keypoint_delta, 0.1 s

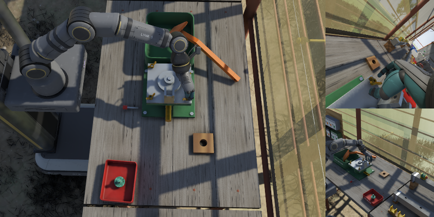R 91 1088 523, 0 100 0, 28 0 -96, 22, tips 13 15 104, 13 63 105, 6 37 56. Base. Camera 1224, 0 92 39, 100 0 0

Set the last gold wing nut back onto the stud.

R500492558502500504499500494t500498500i500502500m500499504 B500500500
